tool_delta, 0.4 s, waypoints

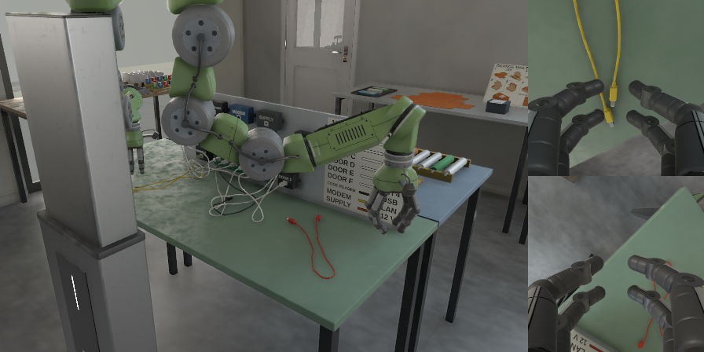R 293 479 891, 0 100 0, -100 0 -9, 24, tips 19 -20 147, 18 20 147, -18 20 147, -18 -20 147. L -470 571 1491, 0 100 0, 24 0 -97, 25, tips 18 20 147, 18 -20 147, -18 -20 147, -18 20 147. Base. Camera 665, 0 37 93, 100 0 0

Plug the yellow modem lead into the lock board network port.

R500500500500500500501t500501500i500501500m500500500r500500500 L500493510498499501489t500495500i500505500m500506500r500495500 B500500500
